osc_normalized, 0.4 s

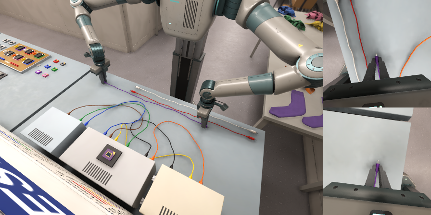R 409 -442 14, 0 -18 -98, -100 2 0, 12. L 425 310 14, 2 17 -99, 100 -9 0, 13. Base. Camera 932 290 729, -55 -28 -78, -46 89 1

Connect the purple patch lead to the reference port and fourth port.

[0.117, 0.209, 0.390, 0.001, -0.002, 0.222, 1.00, 0.084, -0.011, 0.240, 0.000, 0.000, -0.181, 1.00, 0.000, 0.000, 0.000]
